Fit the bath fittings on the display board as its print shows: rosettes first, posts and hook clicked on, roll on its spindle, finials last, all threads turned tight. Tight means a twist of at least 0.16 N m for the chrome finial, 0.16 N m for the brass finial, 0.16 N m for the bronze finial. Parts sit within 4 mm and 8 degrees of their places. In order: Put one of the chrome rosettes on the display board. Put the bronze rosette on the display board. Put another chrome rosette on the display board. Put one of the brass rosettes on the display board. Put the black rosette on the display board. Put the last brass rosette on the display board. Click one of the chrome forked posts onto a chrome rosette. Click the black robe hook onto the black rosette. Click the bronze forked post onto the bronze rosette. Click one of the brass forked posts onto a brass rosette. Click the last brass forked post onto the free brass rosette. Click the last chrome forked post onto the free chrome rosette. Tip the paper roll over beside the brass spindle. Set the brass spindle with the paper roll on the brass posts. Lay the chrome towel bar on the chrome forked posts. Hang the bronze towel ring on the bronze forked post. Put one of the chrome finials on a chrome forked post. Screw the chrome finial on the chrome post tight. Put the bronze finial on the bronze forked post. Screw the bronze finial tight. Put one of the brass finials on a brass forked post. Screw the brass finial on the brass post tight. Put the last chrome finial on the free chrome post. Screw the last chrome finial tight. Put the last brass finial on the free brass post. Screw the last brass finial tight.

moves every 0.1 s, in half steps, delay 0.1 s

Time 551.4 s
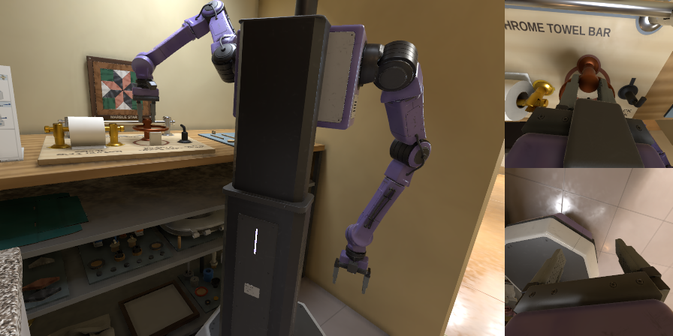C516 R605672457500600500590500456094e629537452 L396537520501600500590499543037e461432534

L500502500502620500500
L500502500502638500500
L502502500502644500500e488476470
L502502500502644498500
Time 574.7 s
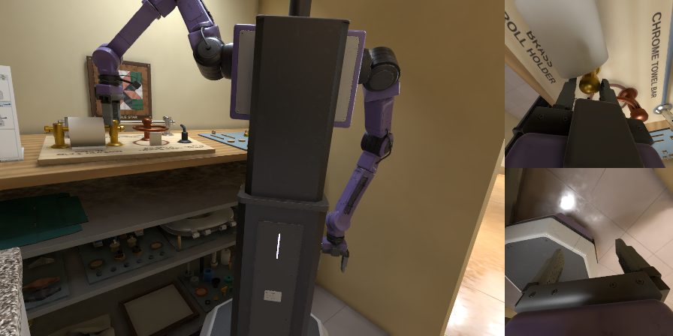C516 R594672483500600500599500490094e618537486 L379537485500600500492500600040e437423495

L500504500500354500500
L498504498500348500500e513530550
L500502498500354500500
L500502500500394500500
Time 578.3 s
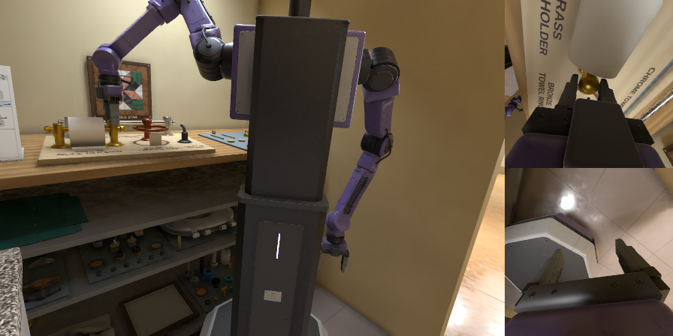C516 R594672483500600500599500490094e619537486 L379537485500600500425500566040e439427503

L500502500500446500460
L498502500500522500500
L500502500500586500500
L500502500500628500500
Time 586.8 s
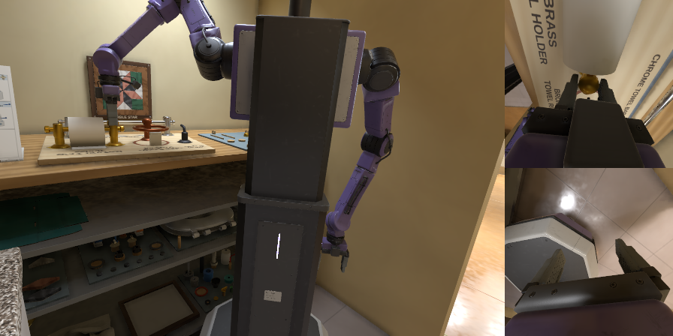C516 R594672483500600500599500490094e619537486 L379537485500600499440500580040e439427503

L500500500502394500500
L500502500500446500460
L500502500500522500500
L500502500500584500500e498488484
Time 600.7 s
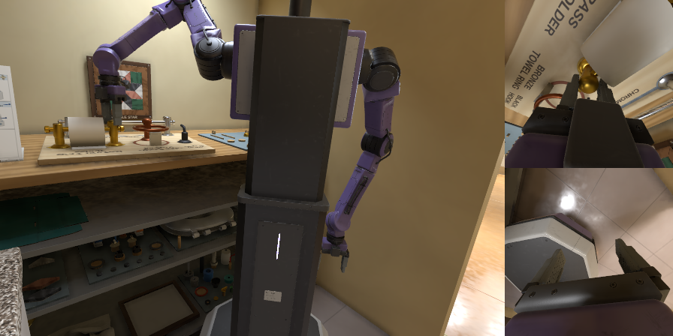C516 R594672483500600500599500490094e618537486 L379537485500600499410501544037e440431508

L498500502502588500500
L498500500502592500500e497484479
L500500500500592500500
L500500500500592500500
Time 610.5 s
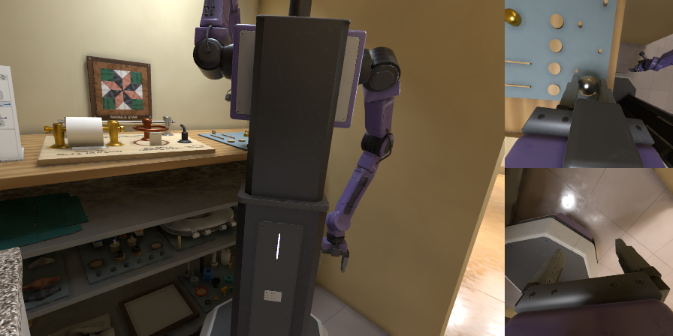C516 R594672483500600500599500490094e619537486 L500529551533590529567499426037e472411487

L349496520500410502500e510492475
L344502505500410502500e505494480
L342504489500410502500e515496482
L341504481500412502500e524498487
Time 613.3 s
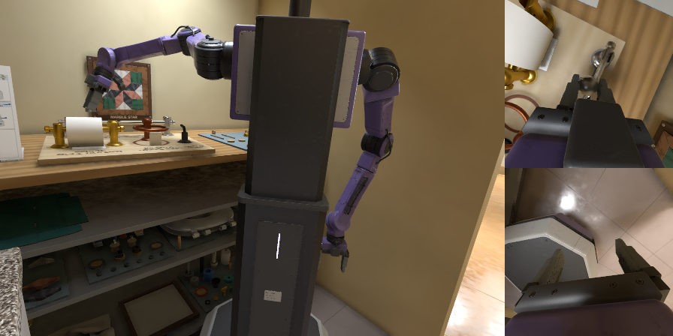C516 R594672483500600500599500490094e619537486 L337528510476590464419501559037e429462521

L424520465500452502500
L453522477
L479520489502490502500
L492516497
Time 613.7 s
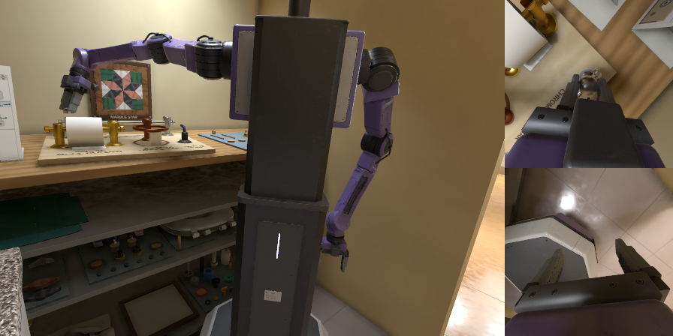C516 R594672483500600500599500490094e619537486 L325531505485590459407501536037e415469511

hold
hold
hold
hold
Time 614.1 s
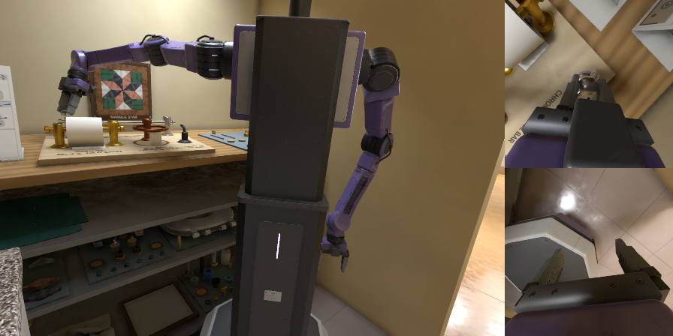C516 R594672483500600500599500490094e619537486 L324532504485590459406500535037e414471509

hold
L502502500
L504504503
L503508505
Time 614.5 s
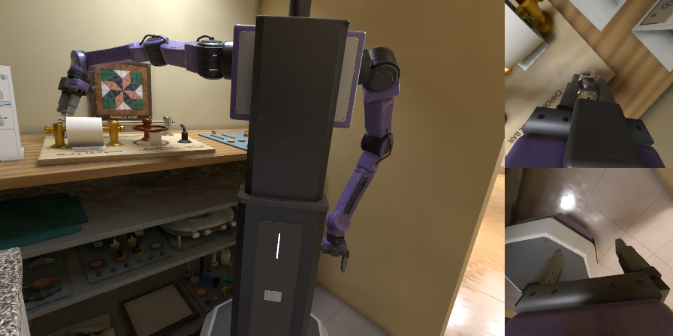C516 R594672483500600500599500490094e619537486 L325532504485590459406500535037e414471509

L503512505
L502514502
L502516502
L500516500500500502500
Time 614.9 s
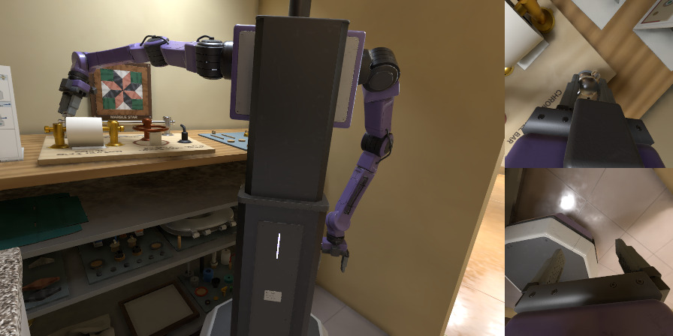C516 R594672483500600500599500490094e619537486 L325534505485590459406501535037e414471510

L500518500
L500516500
hold
L500502500
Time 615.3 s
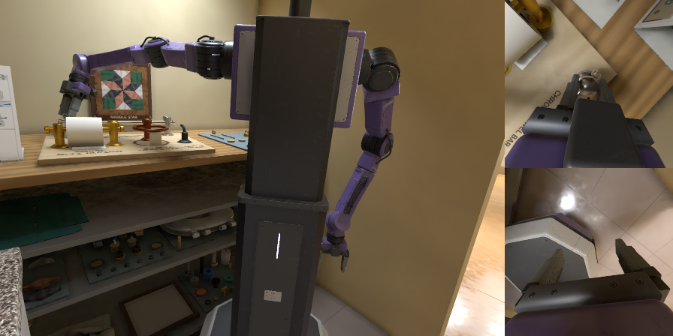C516 R594672483500600500599500490094e619537486 L325535505484590459406500535037e414472510

hold
hold
hold
hold
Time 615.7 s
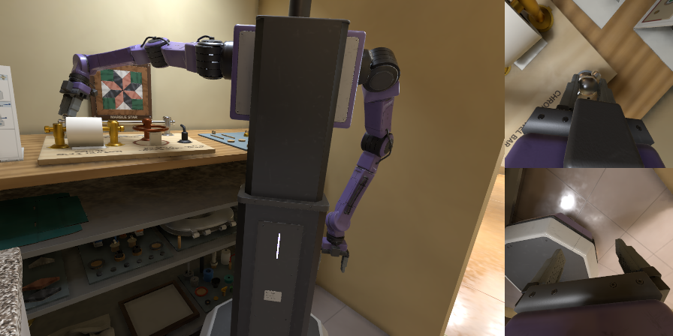C516 R594672483500600500599500490094e619537486 L325535505484590459406500535037e414472510

hold
L500502500500500498510
L500502500500500498505
L500502500502500498500
L502504500508500497500
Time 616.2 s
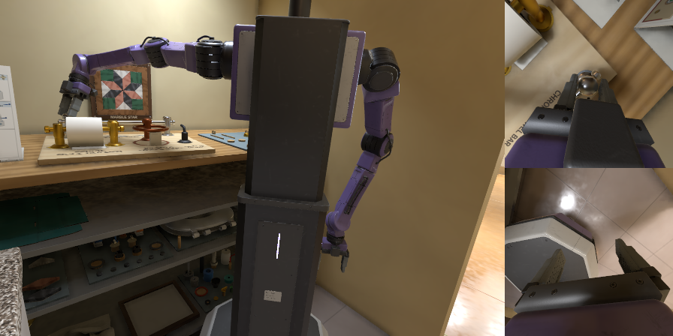C516 R594672483500600500599500490094e619537486 L325535505485590459406500535042e414472510

L502504500517500494500
L502504500524500491500
L502506500526500490500
L502506502526500490500
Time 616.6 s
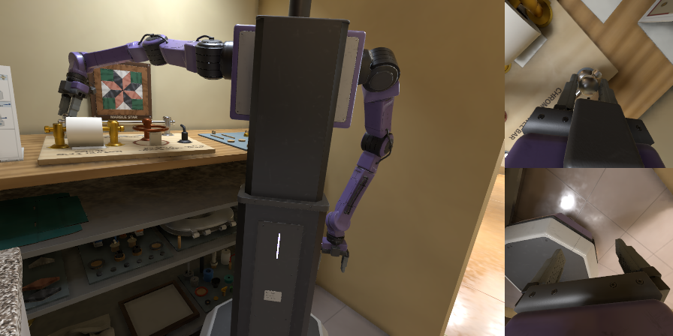C516 R594672483500600500599500490094e619537486 L325536505488593467406500535042e413470509

L501506504526500490500
L501504504526500490500
L501504504526500490500
L502504502526500490500
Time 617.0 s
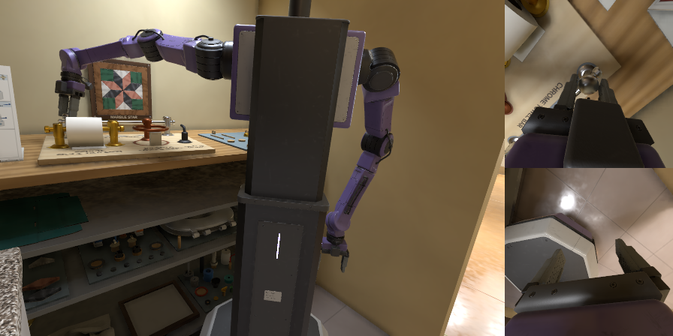C516 R594672483500600500599500490094e619537486 L325536506494598482406501535042e410466503

L502504502526500490500
L502504502525500492500
L500502502524500491500
L500502500
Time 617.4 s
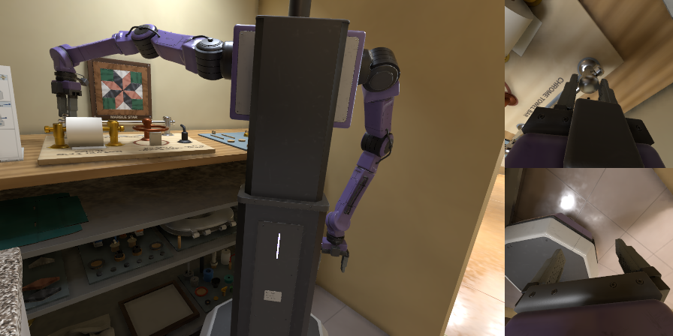C516 R594672483500600500599500490094e619537486 L325536506499600494406501535042e408465500

hold
hold
L502502500500500500460
L502502500500500500460
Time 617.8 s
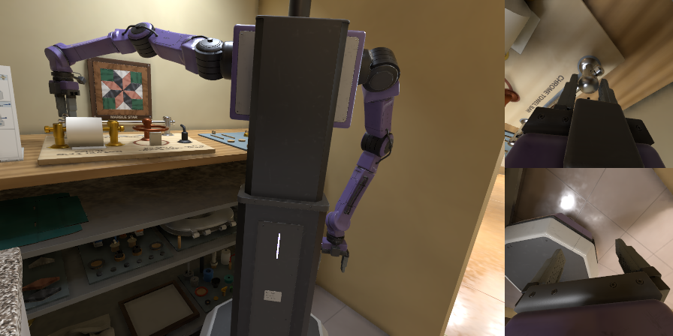C516 R594672483500600500599500490094e619537486 L325536506501600499406501535037e407464497

L502502500500500500490
L502502500500500500490
L502502500500500500490
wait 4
L502504500
L502508500500506500500
L502508500500542500500
L502508500500586500500
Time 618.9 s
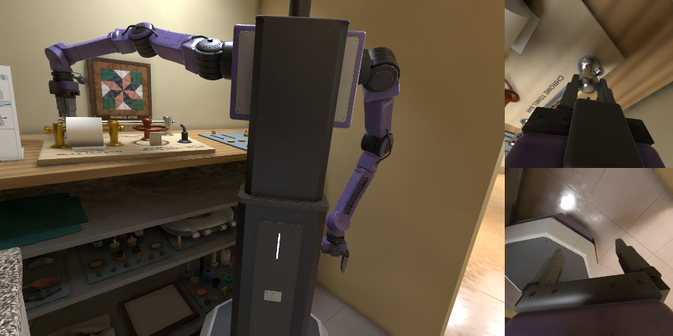C516 R594672483500600500599500490094e619537486 L325536506501600499407501536037e407464497

L502508500502620498500e500500498
L502508500502636498500
L502508500502642498500
L502508500500644498500
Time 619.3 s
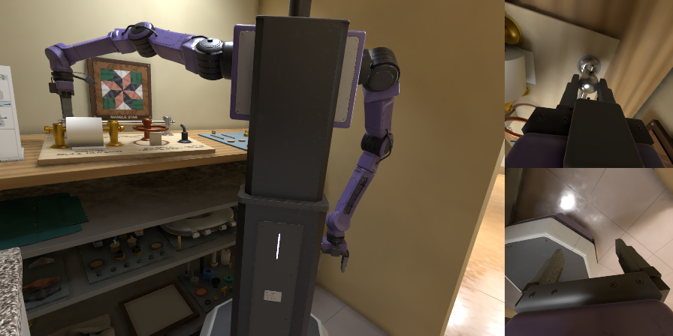C516 R594672483500600500599500490094e619537486 L325537506500600499445501583037e407464497

L502508500500644498500
L502508498500644498500
L502508498500644498500
L502508498500644498500e499494494
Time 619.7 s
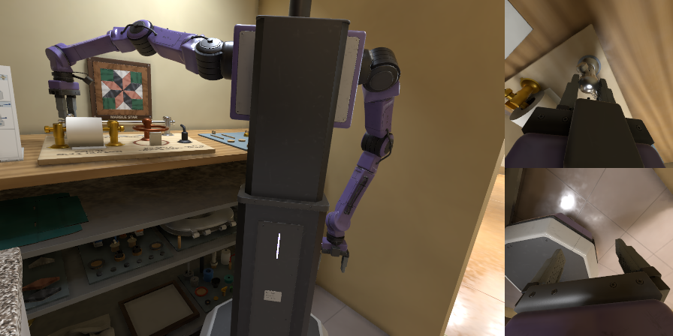C516 R594672483500600500599500490094e619537486 L325537506500600499529501596037e406463495

L502508498500644498500e497496493
L502508498501644496500e497500492
L502506498501644496500e497498490
L502506498501646496500
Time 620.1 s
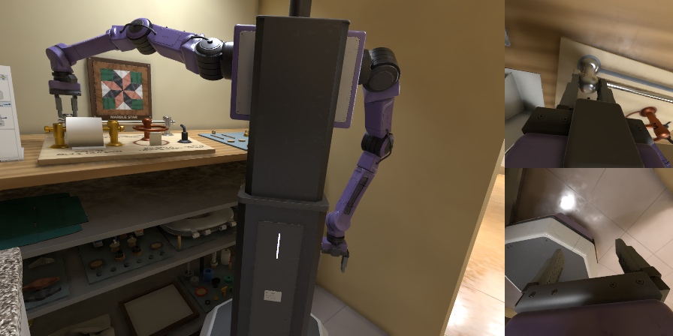C516 R594672483500600500599500490094e619537486 L325537506500600499583501556037e406462495

L502506498500646498500
L502506498500646498500
L500506498500644498500
L500506498500642498500
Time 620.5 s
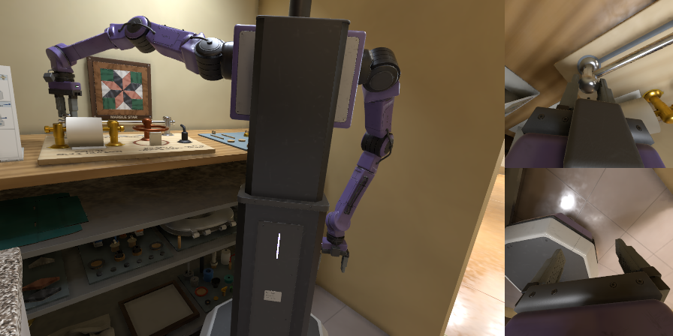C516 R594672483500600500599500490094e619537486 L325537507500600499598500480037e406461493

L500506498500642498500e493500491
L500506498500642498500
L500506498500644498500
L498506498500644498500
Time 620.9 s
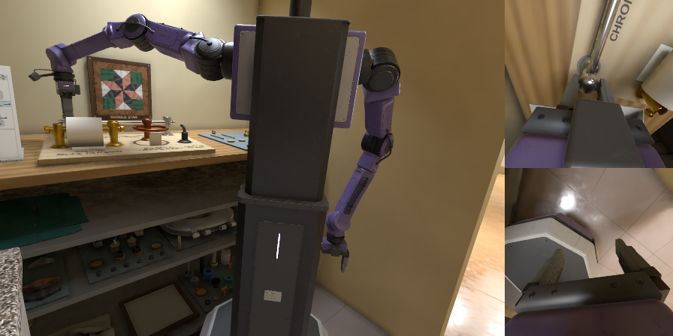C516 R594672483500600500599500490094e619537486 L326537506500600500556500417037e405460491

L498506498500644498500
L498506498500636498500
L498504498500600500500
L500502500500550500510
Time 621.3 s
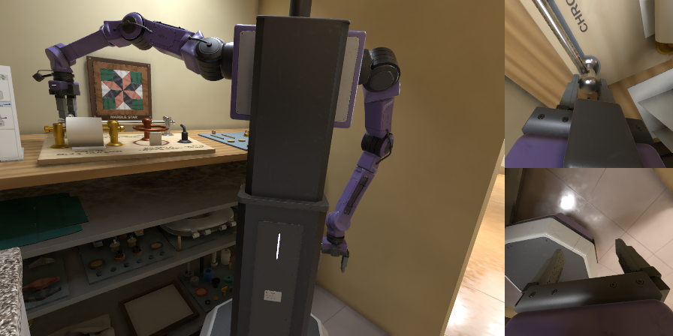C516 R594672483500600500599500490094e619537486 L326537506501600500482500402037e404460488

L500502500500476500504
L500502500498416500500
L500500500498374500500
L500500500498356502500e507506521
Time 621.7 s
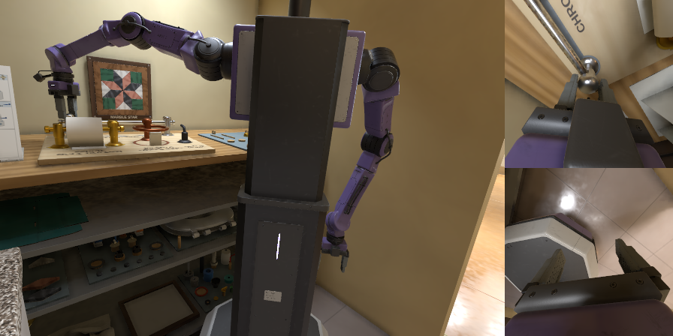C516 R594672483500600500599500490094e619537486 L326537506501600499503499400041e404460489

L500500500500350502500
L500502500500350502500
L500502500500350500500
L500502500500350500500
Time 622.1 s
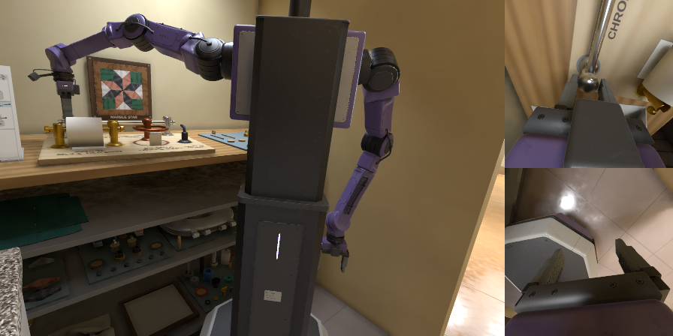C516 R594672483500600500599500490094e619537486 L326537506500600500575500434041e405460491

L500502500498348500500
L500502500498348500500
L500502500498348500500e506510515
L500502500500348500500
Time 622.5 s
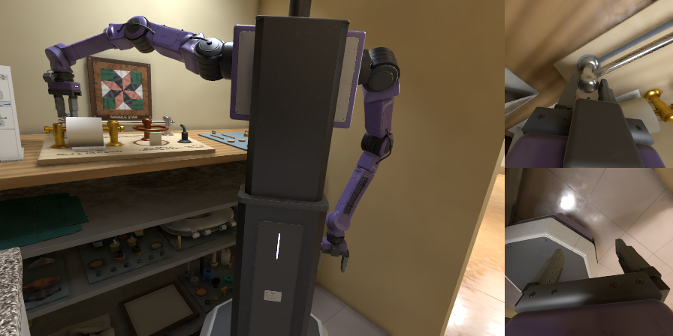C516 R594672483500600500599500490094e619537486 L325537506501600499599499511041e405462493

L500502500500350500500
L502502500500350500500
L502502500498350500500
L500502500498348500500
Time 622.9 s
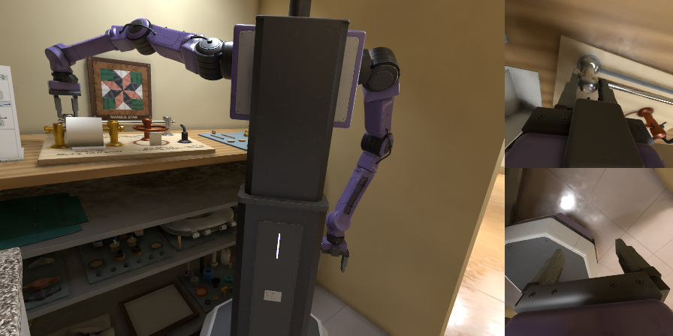C516 R594672483500600500599500490094e619537486 L326537506501600500560500580041e406462495

L500502500498348502500
L500502500498348502500e504506511
L500502500500348502500
L500502500500348500500
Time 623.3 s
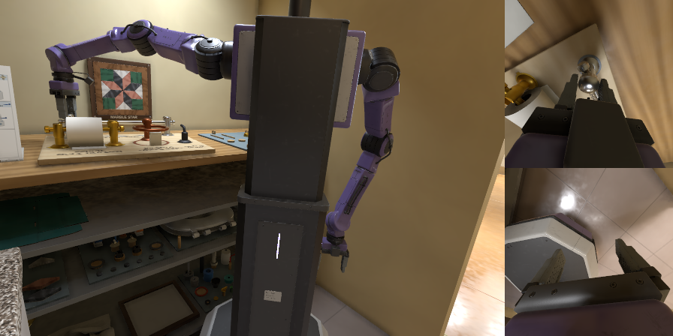C516 R594672483500600500599500490094e619537486 L325537506500600499481501598041e407463496

L500502500500348500500
L500502498500350500500
L500502498498350502500e504506511
L500502500498348502500
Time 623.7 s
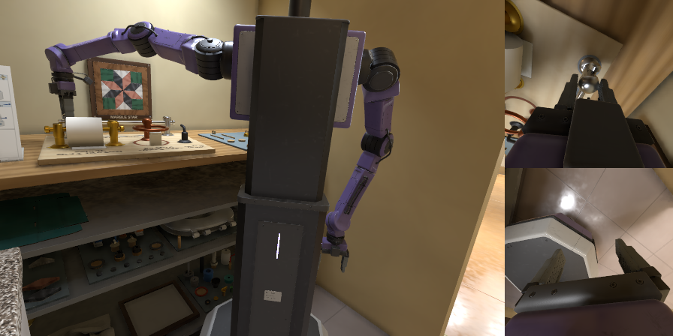C516 R594672483500600500599500490094e619537486 L325537506501600500415501552041e407464497

L500502500498348502500
L500502500500348500500
L500502500500350500500
L500502500500356500500e505504505
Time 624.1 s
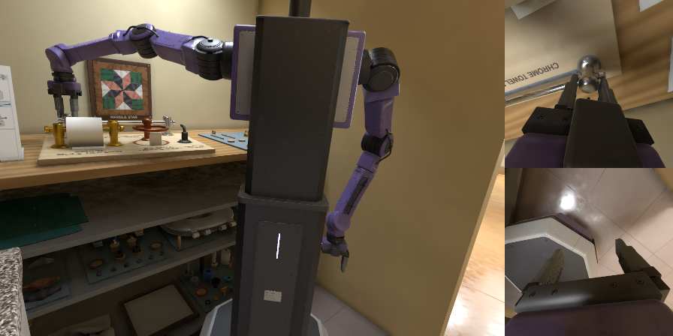C516 R594672483500600500599500490094e619537486 L325537506501600499404501472041e407465497

L500502500500394502500
hold
L500502500500476500500
hold
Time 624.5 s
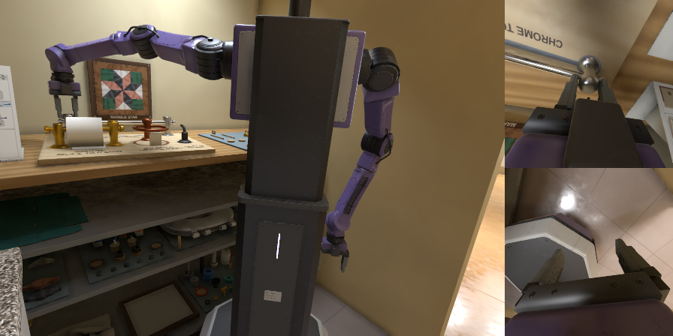C516 R594672483500600500599500490094e619537486 L325537506500600500426500433041e407465498

hold
hold
hold
hold
L502502500500508500460
